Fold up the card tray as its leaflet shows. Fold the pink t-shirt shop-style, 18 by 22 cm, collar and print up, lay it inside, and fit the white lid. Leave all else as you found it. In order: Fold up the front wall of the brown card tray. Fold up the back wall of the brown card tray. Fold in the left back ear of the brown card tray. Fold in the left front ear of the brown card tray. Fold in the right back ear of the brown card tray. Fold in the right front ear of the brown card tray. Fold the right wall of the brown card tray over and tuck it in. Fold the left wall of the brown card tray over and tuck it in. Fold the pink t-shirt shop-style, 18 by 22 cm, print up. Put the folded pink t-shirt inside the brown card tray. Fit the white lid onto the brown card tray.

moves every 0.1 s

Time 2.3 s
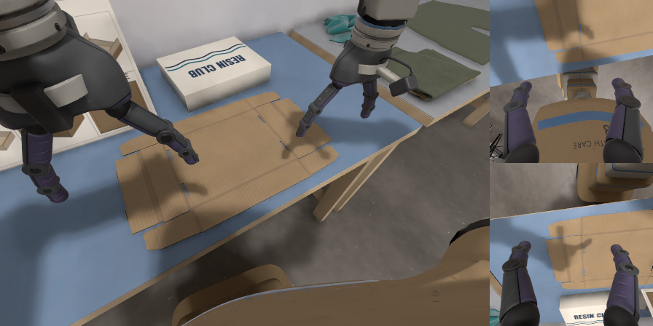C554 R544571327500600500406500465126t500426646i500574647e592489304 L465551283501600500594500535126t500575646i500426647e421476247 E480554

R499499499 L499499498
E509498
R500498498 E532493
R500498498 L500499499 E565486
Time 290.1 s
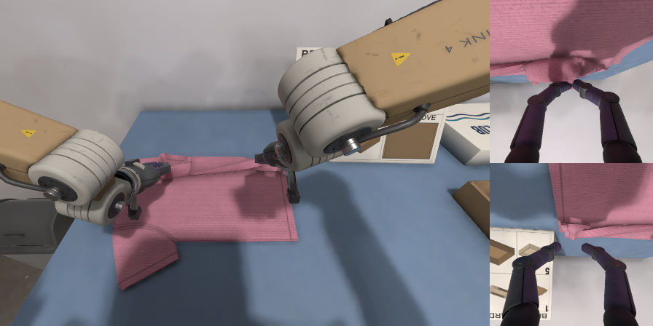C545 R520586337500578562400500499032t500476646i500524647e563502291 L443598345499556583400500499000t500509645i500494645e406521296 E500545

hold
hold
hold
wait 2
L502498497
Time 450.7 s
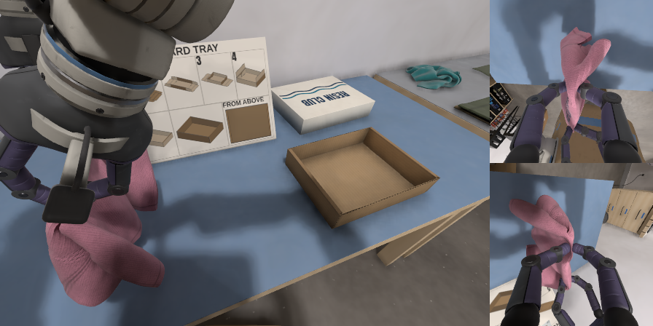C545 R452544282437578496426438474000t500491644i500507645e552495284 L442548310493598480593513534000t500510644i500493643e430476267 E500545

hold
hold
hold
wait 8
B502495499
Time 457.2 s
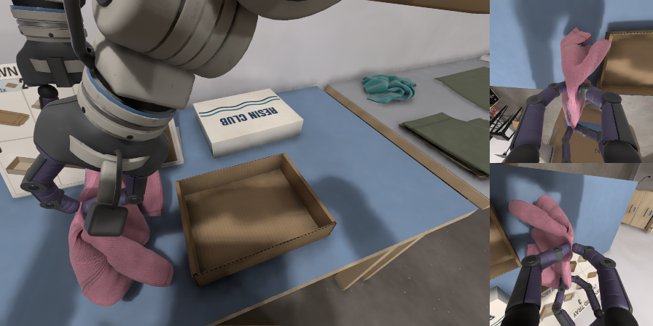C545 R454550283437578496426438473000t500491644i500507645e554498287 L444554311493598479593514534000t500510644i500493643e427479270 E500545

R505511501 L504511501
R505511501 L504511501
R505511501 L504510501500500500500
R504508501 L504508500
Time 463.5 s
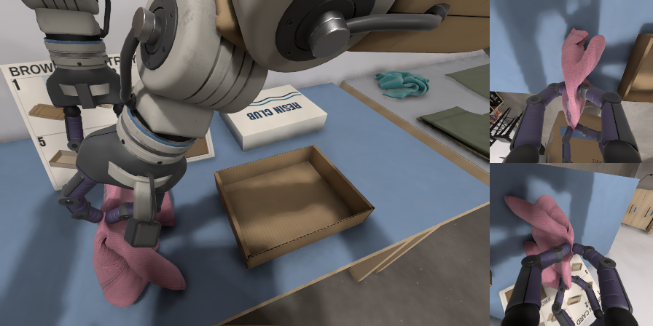C545 R456558284437578495426438473000t500491644i500507645e555502290 L445562312493598479593514534000t500510644i500493643e424482275 E500545

R500502498500500501500 L500502498501500499500
R499506498 L499505498501500497500
R498510498499500502500 L499509498501500496500
R498512498499500503500 L498512497502500495500
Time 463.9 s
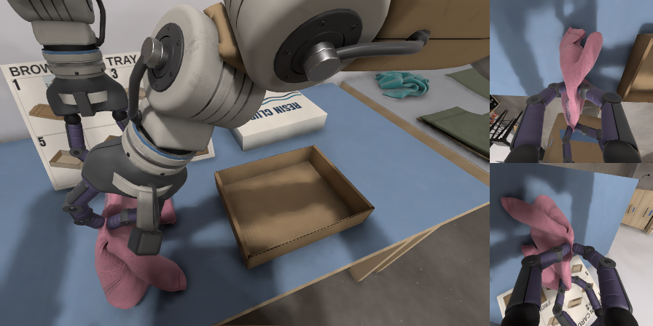C545 R455561284436576495427437474000t500491644i500507645e555505291 L445565312497598481594509534000t500510644i500493643e419483276 E500545

R498514498499500503500 L498514497502500494500
R498514497499499503500 L497513497502499494500
R499511498499499503500 L498510498502499495500e479513506
R500507499 L499507498502500497500e484512506
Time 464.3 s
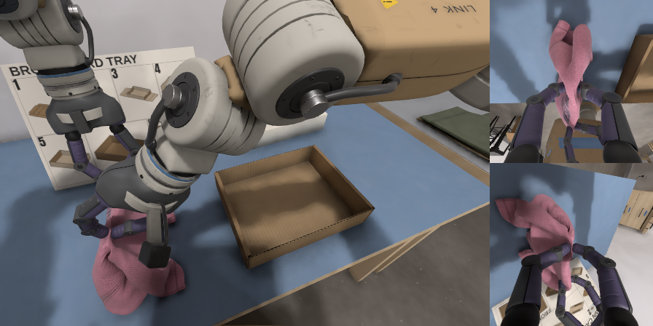C545 R454567284433573493430433474000t500491643i500507645e556511294 L444571311505598483594501535000t500510644i500493643e409488277 E500545

R500503498
R501500498 L501500498500500499500
hold
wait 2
L501498499
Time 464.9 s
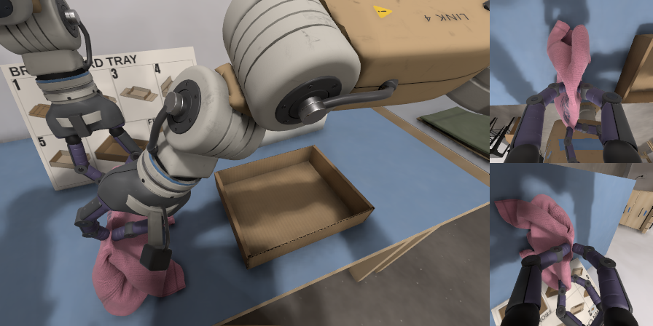C545 R454568284432573493430433474000t500491643i500507645e556512294 L444572311507598484594500535000t500510644i500493643e406490278 E500545

hold
B498505500
B494515501
B490527501
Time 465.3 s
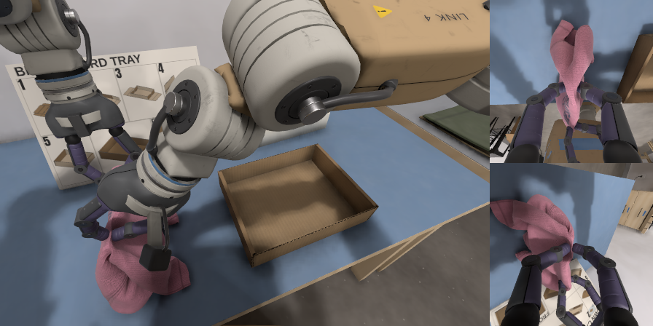C545 R453568283432573493431433474000t500491643i500507645e556511294 L443571311506598483594500535000t500510644i500493643e406489278 E500545

B487538501
B484543501
B485541501
B487535501
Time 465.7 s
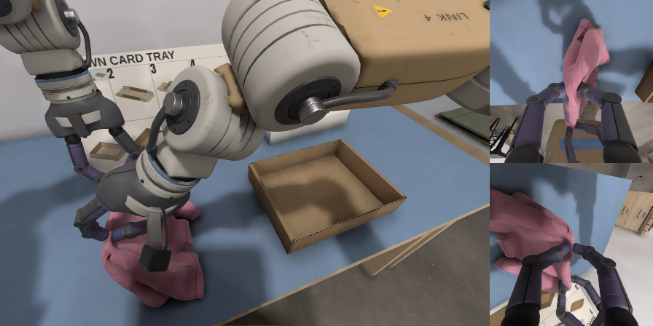C545 R454568284433574493430434474000t500491643i500507645e558511295 L444571311507598484594499535000t500510644i500493643e409490278 E500545

B491525501
B496511500
hold
hold
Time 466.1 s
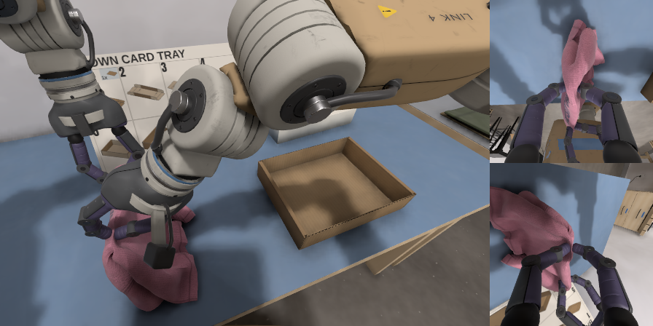C545 R454568284432573493430433474000t500491643i500507645e557512295 L444571311506598484594500535000t500510644i500493643e407489278 E500545

hold
hold
hold
hold
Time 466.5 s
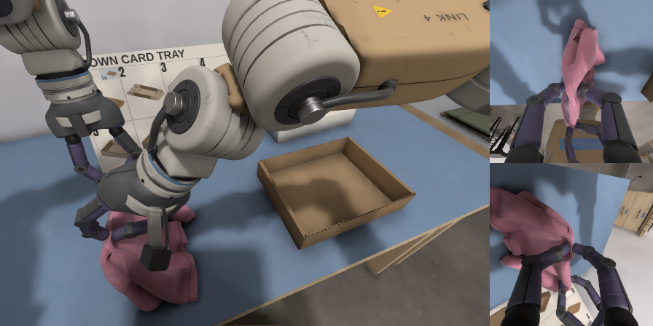C545 R454568284433573493430433474000t500491643i500507645e556512294 L444571311507598484594500535000t500510644i500493643e406490278 E500545

hold
hold
hold
R500503498 L500502498501500499500
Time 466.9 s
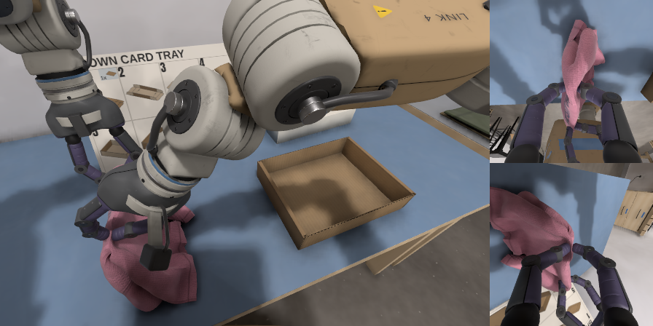C545 R454568284432573493430433474000t500491643i500507645e556512294 L444572311507598484594500535000t500510644i500494643e406490277 E500545

R500507498 L501506499501500498500
R500512499500500499500 L501511499501500496500
R500515499501500499500 L501515499502500495500
R499516499 L500516499503500495500
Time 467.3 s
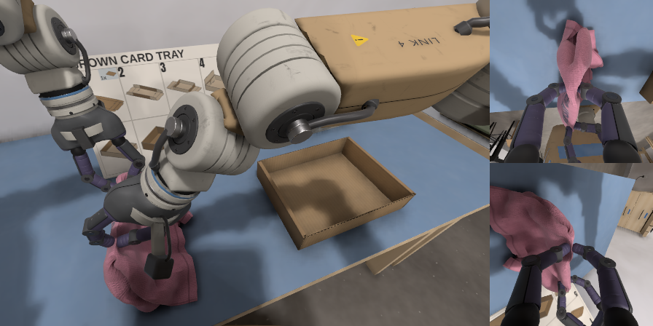C545 R453574283433574493430434473000t500491643i500507645e554514295 L444578311512598486593493535000t500510644i500494643e401493278 E500545

R500516498501500499500 L500516498502500495500
R500516498 L501516498502500494500
R500516498500501499500 L501515499503500494500
R500512499 L501511499502500496500
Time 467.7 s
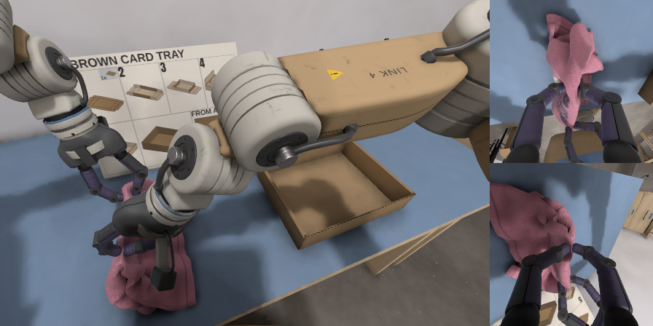C545 R453582283434575494428435474000t500491643i500507645e553519296 L444585311520597489593485535000t500510644i500494643e394499279 E500545

R500509499 L501508499501500497500
R501504499501500500500 L501504499
hold
L501498499501500500500
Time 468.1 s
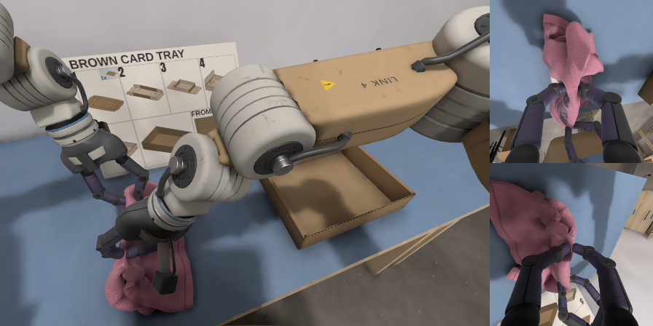C545 R453583283434575495428436473000t500491643i500507645e552520296 L444587311522597489592483535000t500510644i500494643e392501279 E500545

L501498499
R501499499
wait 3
L500498499
hold
hold
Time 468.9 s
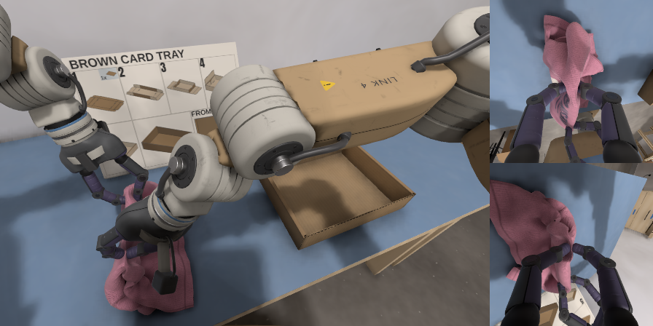C545 R453583283434575495428436473000t500491643i500507645e552520296 L444587311522597490592483534000t500510644i500494643e392501279 E500545

hold
hold
B498505500
B494515500
B490527500
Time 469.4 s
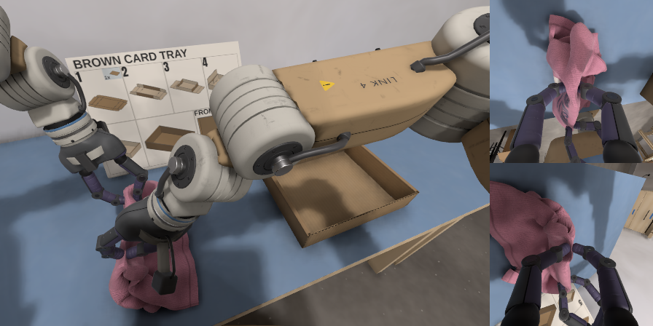C545 R452583283434575495428435473000t500491643i500507645e552520297 L443586311522597490592483534000t500510644i500494643e392501279 E500545

B487536500
B485541501
B485539501
L501499499 B489529500
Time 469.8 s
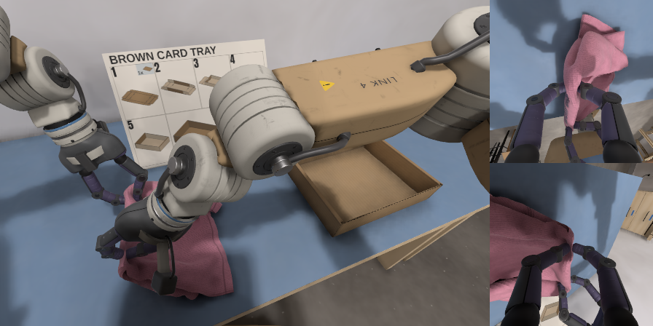C545 R453584283435576495428436473000t500491643i500507645e554520297 L444587312523597490592482534000t500510644i500494643e394501279 E500545

B494516500
hold
hold
hold
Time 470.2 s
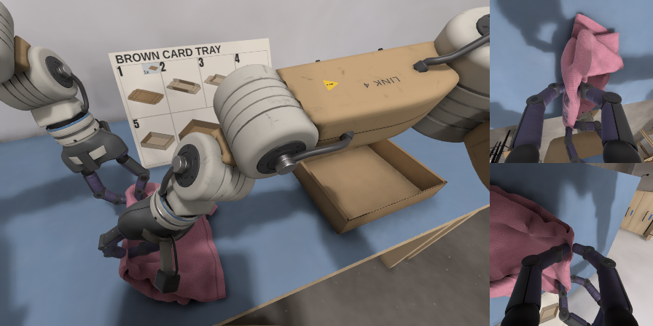C545 R453583283434575495428436473000t500491643i500507645e552520297 L444587312522597490592483534000t500510644i500494643e392501279 E500545

hold
hold
hold
R501502499 L502501499500500499500
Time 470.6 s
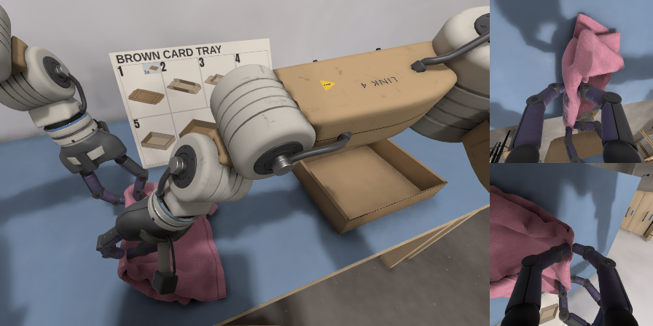C545 R453584283434575495428436473000t500491643i500507645e552520296 L444587311522597490592482534000t500510644i500494643e391501279 E500545

R500505499500500499500 L501505499501500498500
R498509498501500498500 L499509498502500497500
R498512498501500498500 L499511498502500496500
R498514498501500498500 L499512498501500496500
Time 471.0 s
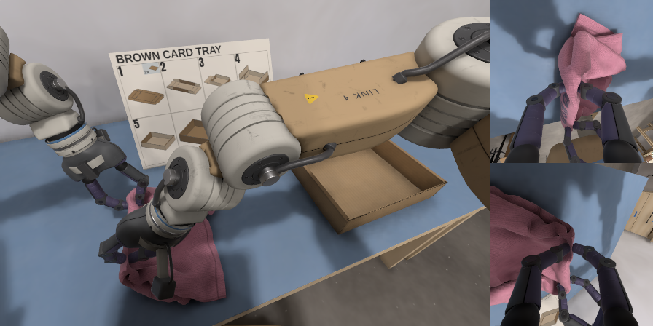C545 R452589283437577495427438472000t500491644i500507645e549522296 L443591311527596492591477534000t500510644i500494643e388505278 E500545

R498514498501500498500 L499512498501500496500
R497514498501501498500 L499512498502500495500e487518499
R497513497501501498500 L499511499502500495500e486520499
R498510498 L499509499502500496500
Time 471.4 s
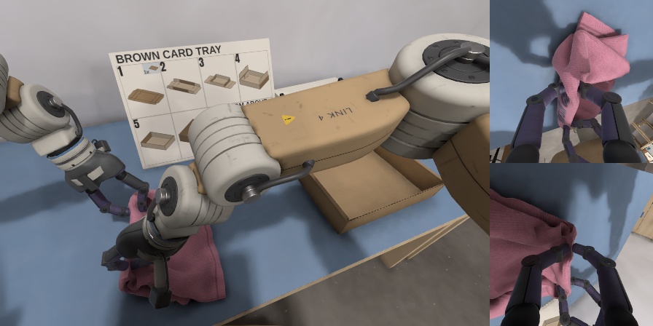C545 R450595283439579497424441472000t500491644i500507645e545525296 L443597311533594494589470534000t500510644i500494643e383512278 E500545

R499507498500500499500 L499506499
L501503498501500499500
hold
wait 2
R501499500
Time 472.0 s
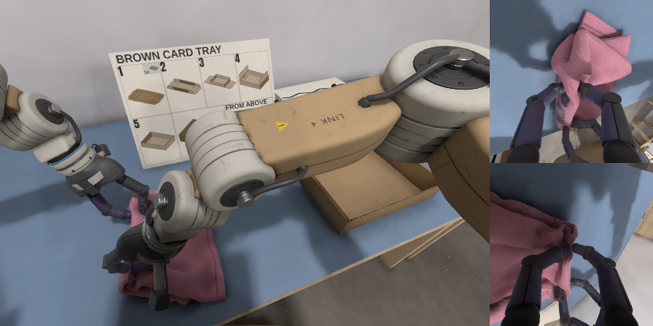C545 R450597282440580496424441472000t500491644i500507645e544526295 L443599311535594495589469533000t500510644i500494643e381514277 E500545

B498505500
B494517501
B490528501
R497499497 B489533501
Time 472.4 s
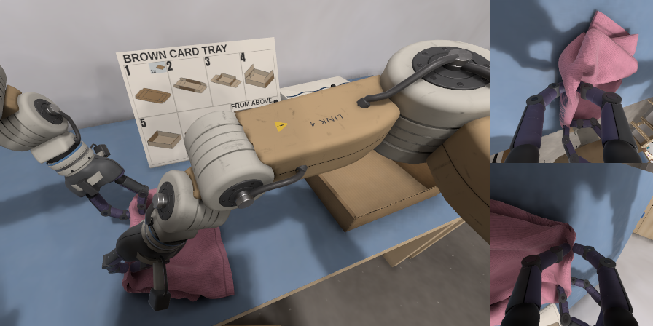C545 R449597282439580496424441472000t500491644i500507645e543526295 L442598311535594495589469533000t500510644i500494643e380514277 E500545

B489532501
B492524501
L503498500 B496511501
hold
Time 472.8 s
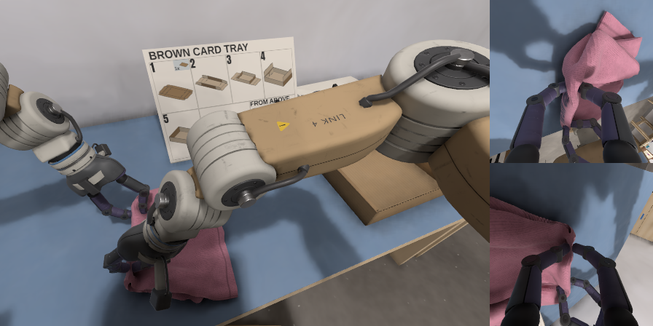C545 R451597283440580497424441472000t500491644i500507645e546526296 L443599311535593495589468533000t500510644i500494643e383514278 E500545

hold
hold
hold
hold
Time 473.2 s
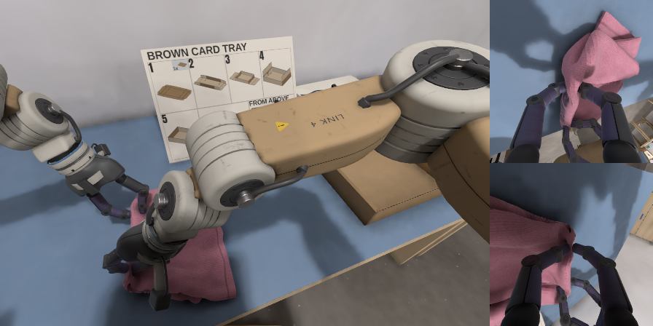C545 R450597282440580496424441472000t500491644i500507645e544526295 L442599311535594495589469533000t500510644i500494643e381514277 E500545

hold
hold
hold
Rt500523487i500466476 Lt500476487i500531480
R501498499t500511495i500482490 Lt500488495i500515493
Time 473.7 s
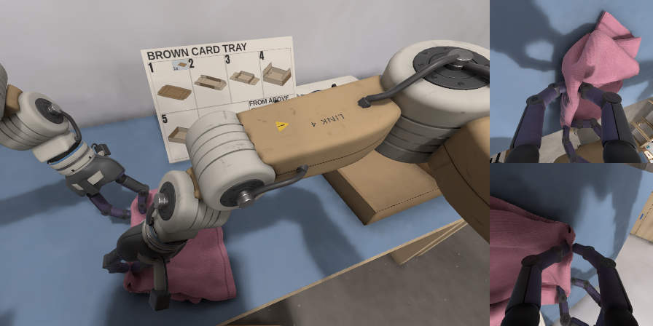C545 R450597282440580496424441472000t500491644i500507645e544526295 L442598311535594495589469533000t500510644i500494643e381514277 E500545

R501497499t500497501i500502500 L501498499t500502501i500497502
R502496499t500490503i500511502 L501497499t500508502i500488504
R502496499t500489503i500513502 Lt500509501i500487503
R502495499t500491502 Lt500508501i500489502
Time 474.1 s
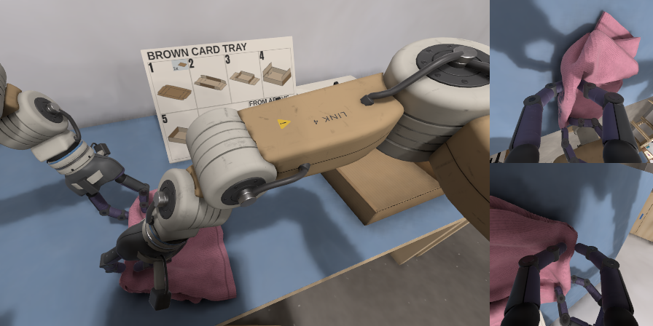C545 R450596282440580496424441472016t500482646i500515646e545526295 L442598311535594495589469533015t500517646i500485646e381514277 E500545

R505490500t500496500 L500497499500501501500
R509485502500500499500i500503500 L500495499t500503500i500497500
R513478503499499498500 L499490499499498501500
R516474505499499497500t500499500 L498485499499495502500t500502500i500498500
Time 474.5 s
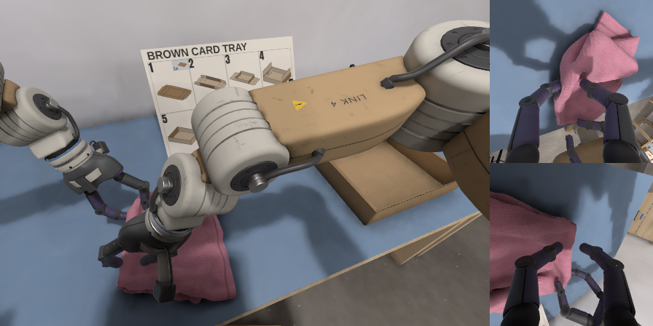C545 R453590284441580496423442472026t500479646i500521647e548522296 L442596311534594494589470534026t500522646i500479647e381512277 E500545

R519477505500499496500 L497480499499493503500
R523480506500499496500 L496476499499492503500t500501500
R526486508501500496500 L494476498499491503500
R530491510501500496500 L494478497498490503500
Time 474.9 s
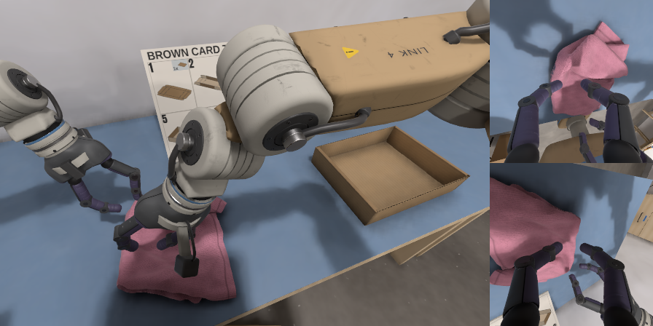C545 R463582287445584496420447471027t500478646i500522647e555515296 L439587311531595497586474545029t500523646i500478647e381508273 E500545

R531494510501500496500e522489500 L494484495499488503500
R532494510502500495500 L494488494500487502500
R531494509502499495500 L493491493500487501500
R530494509501499495500 L493492492500487501500
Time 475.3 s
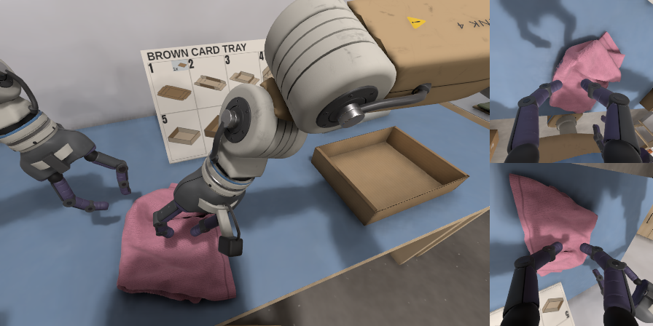C545 R476580292451587498417452470027t500478646i500522647e565510295 L436582309528596502576476560029t500523646i500478647e378507269 E500545

R532494510501500495500 L494492492500486501500
R532494510502500496500 L494493492500486501500t500499500
R531494510502500495500 L494493492500487501500
R531494510501500495500 L494493493500487501500
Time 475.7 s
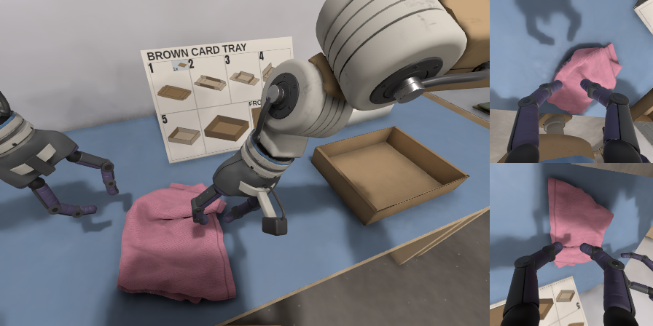C545 R490578296456590500415458469027t500478646i500522647e575508294 L433580306526596508562477575028t500523646i500478647e374507264 E500545

R531495510501499495500 L493493493500486502500
R532494510502499495500e519492493 L493492492500486502500i500501500e497496490
R532494509502500495500e518491492 L494492492500487501500e497496490
R532494509502500495500t500501500e518493492 L494493492500487501500
